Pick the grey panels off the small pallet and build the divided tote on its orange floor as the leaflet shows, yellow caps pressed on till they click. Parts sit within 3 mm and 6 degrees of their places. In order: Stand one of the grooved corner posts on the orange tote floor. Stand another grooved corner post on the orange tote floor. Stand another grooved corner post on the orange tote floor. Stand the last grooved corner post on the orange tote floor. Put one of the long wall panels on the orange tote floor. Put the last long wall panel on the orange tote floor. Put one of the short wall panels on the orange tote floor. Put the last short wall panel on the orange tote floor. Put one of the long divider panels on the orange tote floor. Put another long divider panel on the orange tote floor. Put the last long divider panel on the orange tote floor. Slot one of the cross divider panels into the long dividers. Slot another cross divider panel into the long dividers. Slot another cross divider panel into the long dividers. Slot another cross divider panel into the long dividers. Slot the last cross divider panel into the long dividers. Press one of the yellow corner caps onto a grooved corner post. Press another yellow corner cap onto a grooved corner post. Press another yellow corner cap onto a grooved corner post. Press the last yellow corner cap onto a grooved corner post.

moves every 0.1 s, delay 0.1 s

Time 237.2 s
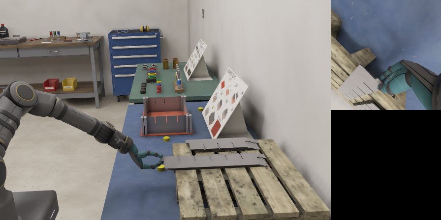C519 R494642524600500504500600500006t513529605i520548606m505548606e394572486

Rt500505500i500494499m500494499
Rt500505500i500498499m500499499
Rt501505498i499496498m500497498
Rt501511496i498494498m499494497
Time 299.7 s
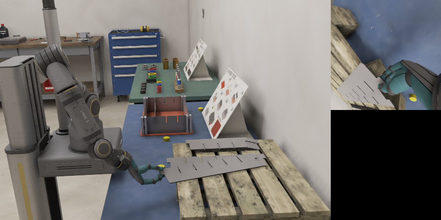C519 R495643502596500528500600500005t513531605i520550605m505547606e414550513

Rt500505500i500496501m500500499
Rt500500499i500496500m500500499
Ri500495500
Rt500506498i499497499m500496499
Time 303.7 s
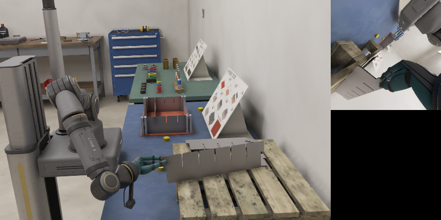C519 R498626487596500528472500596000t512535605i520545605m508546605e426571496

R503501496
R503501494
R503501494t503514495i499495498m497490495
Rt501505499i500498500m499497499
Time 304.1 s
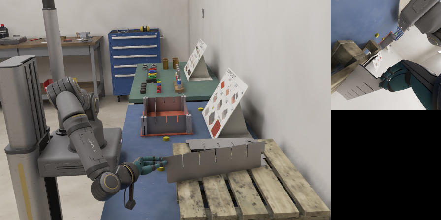C519 R499625486596500529471500596000t512535604i520545605m508546605e427572495

Rt500499500i500501500m500501500
Rt500499500m501502500
Rt500499500i500502500m501503500
Rt500498500i500502500m500503500
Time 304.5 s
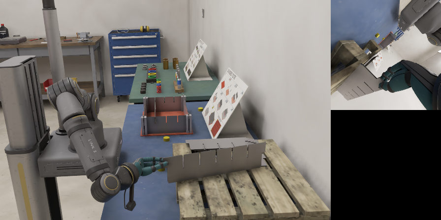C519 R499626485596500528472500596002t512533605i520547606m508547605e427572495

R501500500500500500500t500494500i500506500m500505500
Rm499504500
Rt501496500i500503500m498502500
hold
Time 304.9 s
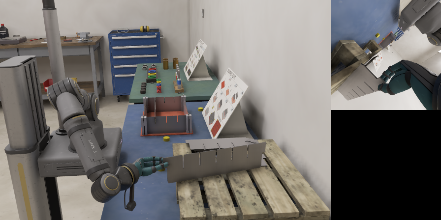C519 R499626485596500528472500596012t512527605i520552606m507552605e427572495

Rm498500500
hold
R501500500500500501500
R503499501498500505500
R505498502497500511500
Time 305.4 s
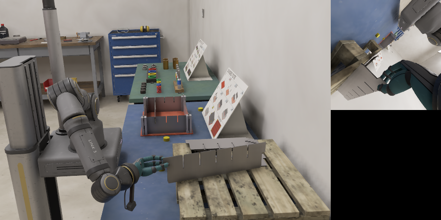C519 R499626485596500528472500596012t513527605i520552606m505552605e427572495

R509497503494500519500
R512497504493500525500
R515497505491500529500
R516497505490500531500
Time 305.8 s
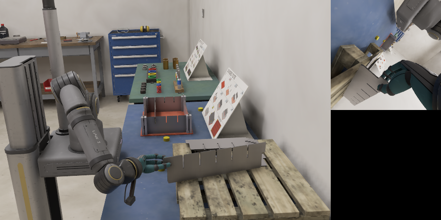C519 R501626486594518528472500596012t513527605i520552606m505552605e430567498

R517496505490500532500
R519496505490501532500
R524497507491501531500e524489517
R531498509491500529500e527496513
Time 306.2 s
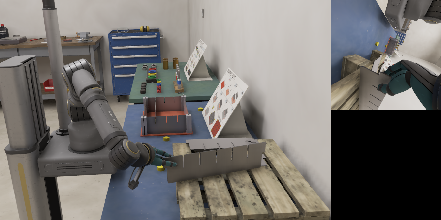C519 R506626487582552524472500596012t513527605i520552606m505552605e437559505

R538499511493500523500e529504509
R544500513495500517500
R547501514496500513500
R548502515497500512500
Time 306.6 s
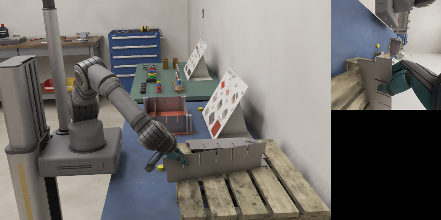C519 R516626490564574519472500596012t513527605i520552606m505552605e446560508

R548502515496500511500
R547502515496501510500e540525512
R541501513497501509500e538526513
R533501511498501507500t500505500i500496500m500497500
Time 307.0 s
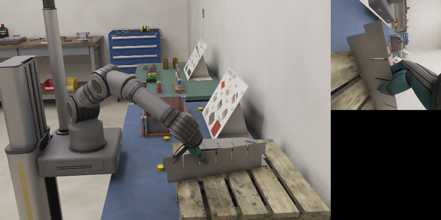C519 R531627494554583516471500596012t513527605i520552606m505552605e458567510

R521500507498500504500t500507500i500494500m500495500
R511500504499500502500i500493500m500495500
Rt500507499i500493499m500494499
Rm500494499
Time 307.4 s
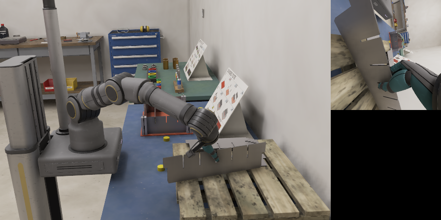C519 R540628497548587514472500596002t513532605i520547606m505548606e466573513

Rt500505498m500499499
R501499500t501512496i498494498m499497498
R501491500t502518492i497491496m499494496
R501482500t502519492i497490496m499493496
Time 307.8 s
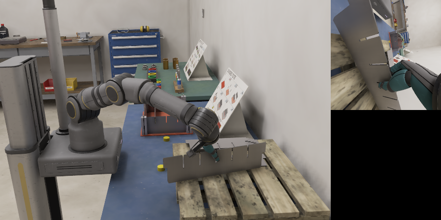C519 R540628497548587514472500596000t513534605i521545606m505546605e467574513

R500470500m500492496
R500464500i497490496
R499464500
R499470500
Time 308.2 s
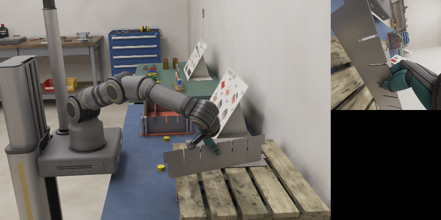C519 R540621497548587514472500596000t513535604i521545606m506546605e466573514

R500480500
R500490500
hold
hold
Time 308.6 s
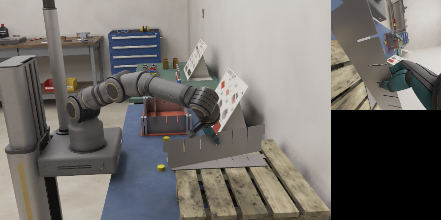C519 R540613497548587514472500596000t513535604i520544606m506546605e467572514

hold
hold
hold
R499499501
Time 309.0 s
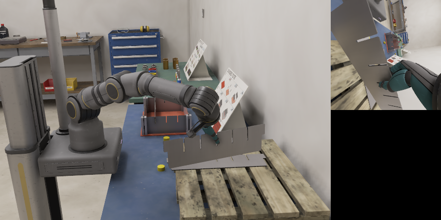C519 R540613497548587514472500596000t513535604i520544606m506546605e467572514

hold
hold
hold
hold
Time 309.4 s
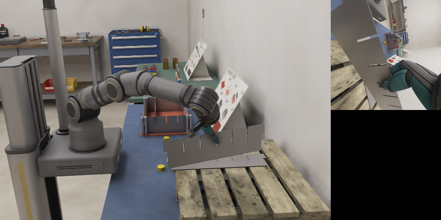C519 R540613497548587514472500596000t513535604i520544606m506546605e466571515

B504503500
B514510500
B527519500
B537526500
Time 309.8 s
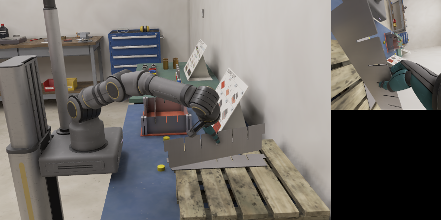C519 R541613498548586514472500596000t513535604i520544606m506546605e468571516

B541529500
B539527500
B531521500
B517512500
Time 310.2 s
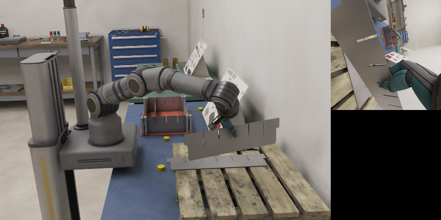C519 R559613513548587514472500596000t513535604i520544606m506546605e487571531

hold
hold
hold
hold
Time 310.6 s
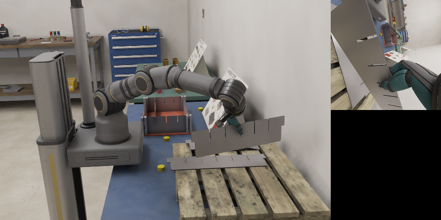C519 R561613514548587514472500596000t513535604i520544606m506546605e488571532

hold
hold
R499499502
R497497509503500501500
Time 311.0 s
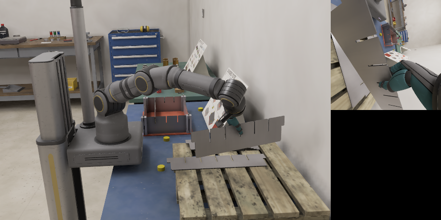C519 R561613514548587514472500596000t513535604i520544606m506546605e488571532

R494495520506499503500
R489491536512499505500
R484490550516498506500
R480488562521498508500
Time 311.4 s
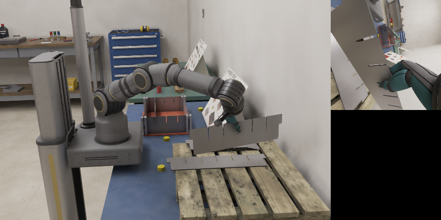C519 R560612519546587519471494596000t513535604i520544606m506546605e486568533

R478487568523497509500
R477487572525497510500
R477487573525497510500e485477513
R476488573526497510500
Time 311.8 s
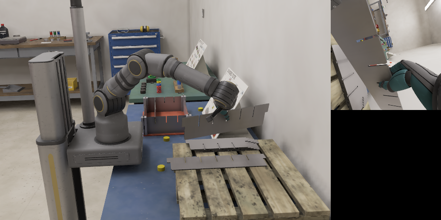C519 R553608541537583541471469590000t513535605i520544606m506546605e482558539

R476488573526497510500
R475489574525497510500i498492496m498491495
R475490574525497510500
R475491574524496510500
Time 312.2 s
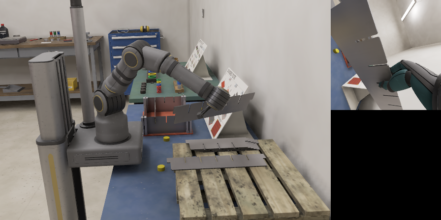C519 R545604565528572564473442577000t513535605i520544606m506546605e477551543

R475492574523495509500
R474493574521495508500
R474495574520495507500
R473496574518494505500e506500509
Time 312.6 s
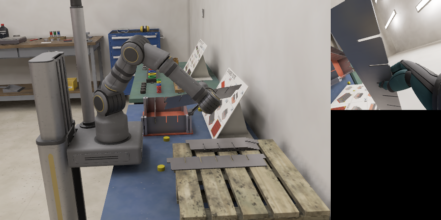C519 R537601590518556581477422559000t513535604i521544605m505546605e476548548

R473497574517493504500
R472498574514492502500
R471499574512491501500
R470501574509490499500
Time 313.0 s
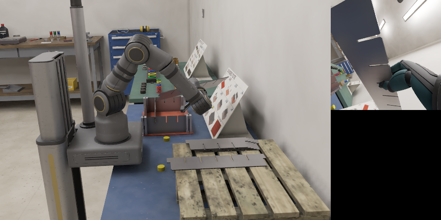C519 R528600615509540591478412541000t513535604i521544605m505546605e479548551

R470503574506489496500
R470505574503488493500
R470507573499486490500
R469509572495484486500
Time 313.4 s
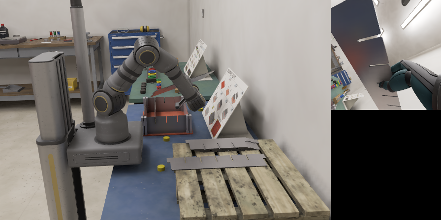C519 R518601639499533595470410531000t513535604i521544605m505546605e486551557

R469512571491482482500
R470514566488481478500
R472516560486480475500
R476517551484480474500
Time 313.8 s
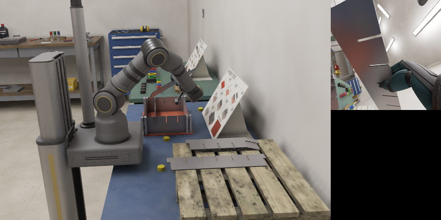C519 R507606664487543589446421530000t513535604i521544605m505546605e492555571

R479517544483480473500
R482518536483481473500t504518492i497492497
R484518530483481473500
R487519524483480474500
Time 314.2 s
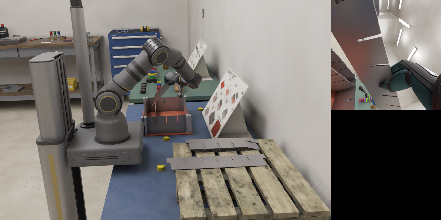C519 R501612677483561577422444528000t513535604i521544605m505546605e491556582

R490519520483480474500
R492519515484480475500
R494518511486481477500
R495515507489484482500
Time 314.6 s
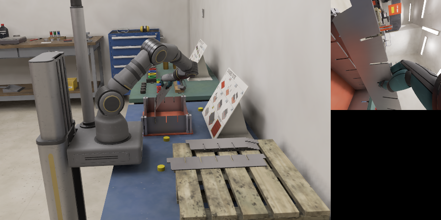C519 R497619684488579561405473516000t514535604i521545606m505546605e489557594

R497511504492488487500t502517493i497490496
R498506501495493492500e492503514
R500502500
hold
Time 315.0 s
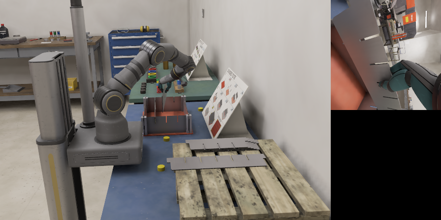C519 R496624686493586550400491502000t513535604i520545606m505546605e486560601

R500499499
hold
hold
hold
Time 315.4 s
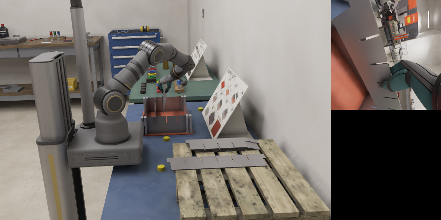C519 R496625686494587549400493502000t513535604i520545606m505546605e485560602

hold
R500498498
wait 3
R501502498500498500500
R501505498499495500500t501517493
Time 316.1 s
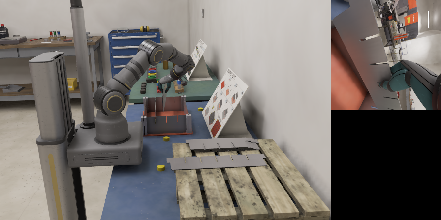C519 R496625686494587549400492502000t513535604i520545606m505546605e485560602

R502508498499493500500e501509510
R502507499499493500500e500509512
R501505499
hold
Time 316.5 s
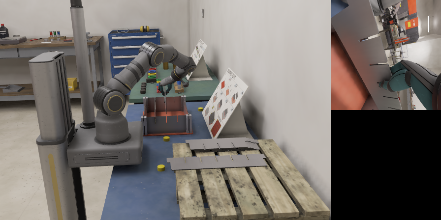C519 R496627685490587548400492494000t513535604i520545606m505546605e486562605

R500500499
hold
hold
R500500499500501500500
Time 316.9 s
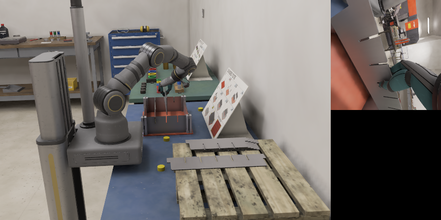C519 R496628686490587548400492494000t513535604i520545606m505546605e486563606

R500501499501502500500
R500505499
R500508499
R499513499
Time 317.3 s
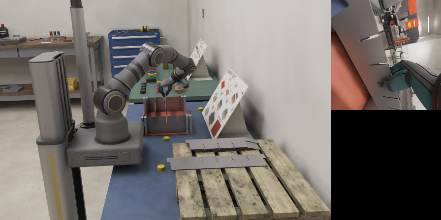C519 R496629686491587548400493495000t513535604i520545606m505546605e486562605

R500517499
R500520499
R500522498
R500522498e500508508
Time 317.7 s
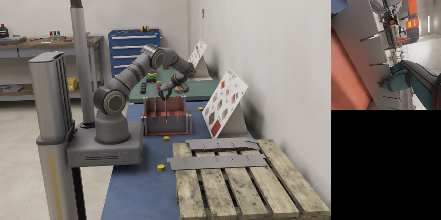C519 R496635686491587548400492495000t513535604i520545606m505546605e487564606

R500520499
R500513499
hold
hold
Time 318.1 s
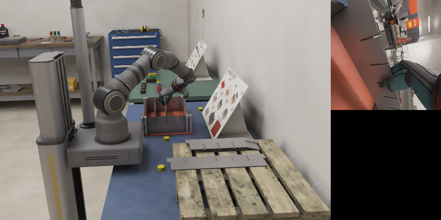C519 R496641686491587549400492495000t513535604i520545606m505546605e487567608

hold
hold
R500501499500501500500
R500503499
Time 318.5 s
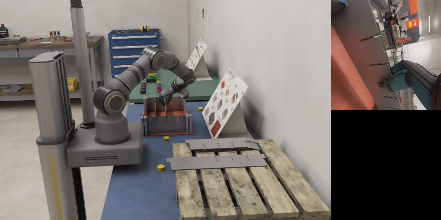C519 R496641686491587549400492495000t513535604i520545606m505546605e487567608

R500504499
R500504499
R500503499
R500502499
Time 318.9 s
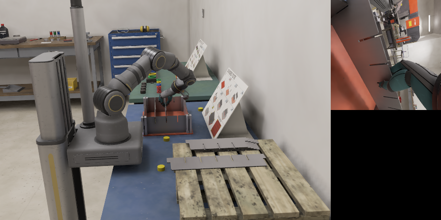C519 R496643686492587549400492496000t513535604i520545606m505546605e487568608

R500503499
R500503499
hold
R500501499t500517493m500492496
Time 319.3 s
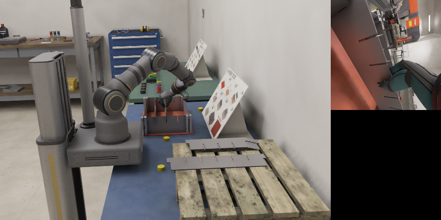C519 R496644686492587549400492496000t513535604i520545606m505546605e487568609

hold
hold
hold
hold
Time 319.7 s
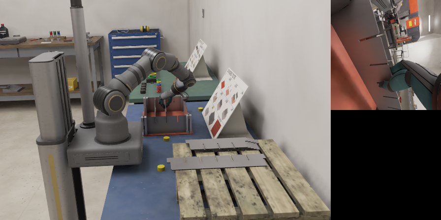C519 R496645686492587549400492496000t513535604i520545606m506546605e487568609

R500504499
R500510499
R500514499
R501515499
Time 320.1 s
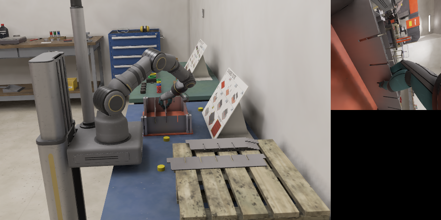C519 R496647686491587549400492496000t513535604i520545606m507546605e488570609

R501512499
R500509499t500513495i499493497m499494497
Rt500504498i500498499m499498499
Rt500499500i500501500m500501500
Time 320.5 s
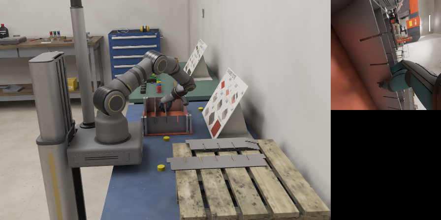C519 R496651686492587549400492496000t513535605i520545606m507546605e488571610

Rt500499500m500501500
Rt500499500i500502500m501502500
Rt500498500i500502500m500502500
Rt500494500i499506500m500506500
Rt500491500i499508500m499507500
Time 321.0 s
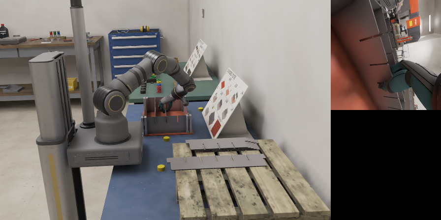C519 R496651686492587549400492496004t512532605i520548606m507549605e488572610

Ri500506500m499505500
Rt500496500
hold
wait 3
R501491499
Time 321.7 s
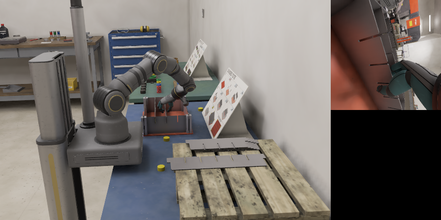C519 R496651686492587549400492496018t512524605i520554606m506554605e488572610

R501482499
R501468499
R500458499
R500449499
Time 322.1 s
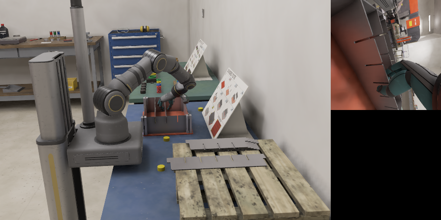C519 R496647686492587549400492496018t512524605i520554606m506554605e488569609

R500444499
R500443499
R500447499499500500500
R500457499
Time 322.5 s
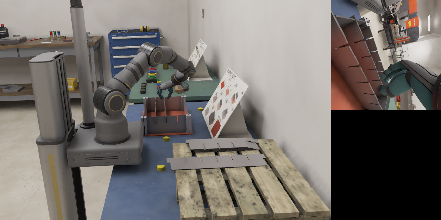C519 R496630685492587549400493496018t512524605i520554606m506554605e484562606

R500469499
R500482499
hold
R501496499
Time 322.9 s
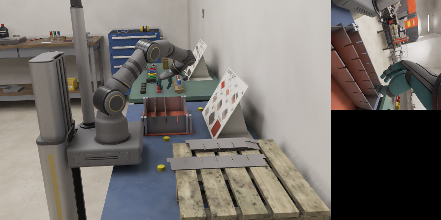C519 R496618685492588548400493497018t512524605i520554606m506554605e481558605

hold
hold
hold
B498498500
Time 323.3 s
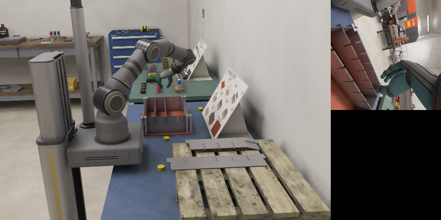C519 R496617685492587548400493496018t512524605i520554606m506554605e481558605

B493492500
B486484500
B478476500
B470468500
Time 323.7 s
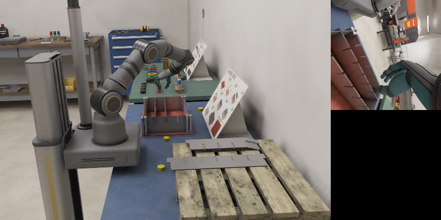C519 R492618681492588548400492496018t512524605i520554606m506554605e479558602

B464461500
B460456501
R499499499 B457452501
B455450500
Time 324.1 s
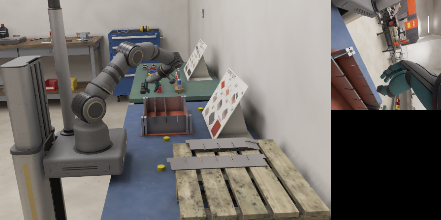C519 R478617663492587548400493496018t512524605i520554606m506554605e465558585

B454449500
B455450500
B458453500
B461458500
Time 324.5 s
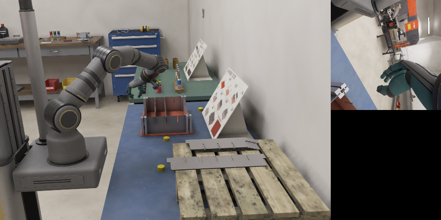C519 R458617638492587548400493496018t512524605i520554606m506554605e443558558

B466463501
B472470501
B480477500
B488486500
